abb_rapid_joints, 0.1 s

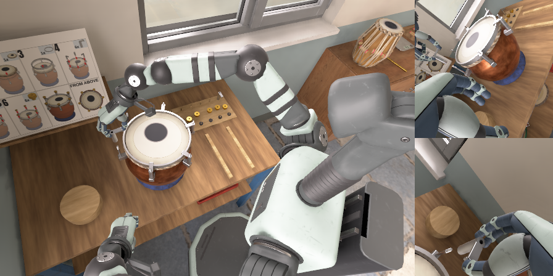R joints 132 2 32 68 3 -39 -42, 610 10 356, -1 -1 -100, 59 81 -1, 30, tips 13 18 105, 20 61 106, 5 59 105, -8 36 46. L joints 149 73 51 123 57 -29 -88, 397 242 322, -3 -1 -100, -51 86 0, 43, tips 13 -12 105, 20 -67 105, 5 -67 105, -8 -34 55. Torso joints 716. Base. Camera 246 316 1012, 13 -54 -83, -90 -42 13
T_ROB_R: MoveAbsJ [131.9,2.1,32.3,68.1,3.3,-39.0,-41.9], vmax, fine, tool0;
T_ROB_R: g_MoveTo 30.0;
T_ROB_R: Set_thumb [12.6,17.5,104.5];
T_ROB_R: Set_index [20.3,61.3,105.7];
T_ROB_R: Set_middle [4.8,59.0,104.6];
T_ROB_R: Set_ring [-8.2,35.9,46.5];
T_ROB_L: MoveAbsJ [149.1,73.1,51.2,123.4,57.4,-28.9,-87.7], vmax, fine, tool0;
T_ROB_L: g_MoveTo 43.2;
T_ROB_L: Set_thumb [12.9,-11.6,104.7];
T_ROB_L: Set_index [19.8,-67.4,105.1];
T_ROB_L: Set_middle [5.0,-67.4,105.1];
T_ROB_L: Set_ring [-8.3,-33.5,55.1];
Set_torso [715.9];
Set_base [0.0,0.0,0.0];

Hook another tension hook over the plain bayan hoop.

T_ROB_R: MoveAbsJ [130.6,1.4,32.4,67.4,2.7,-38.3,-42.4], vmax, fine, tool0;
T_ROB_R: g_MoveTo 15.0;
T_ROB_R: Set_thumb [13.5,28.9,102.1];
T_ROB_R: Set_index [18.7,52.4,103.8];
T_ROB_R: Set_middle [5.2,54.9,103.2];
T_ROB_R: Set_ring [-8.2,35.5,46.8];
T_ROB_L: MoveAbsJ [149.1,73.1,51.2,123.4,57.4,-28.8,-87.7], vmax, fine, tool0;
T_ROB_L: g_MoveTo 43.1;
T_ROB_L: Set_thumb [12.8,-11.8,104.6];
T_ROB_L: Set_index [19.8,-67.6,105.1];
T_ROB_L: Set_middle [4.9,-68.0,105.2];
T_ROB_L: Set_ring [-8.3,-33.5,55.2];
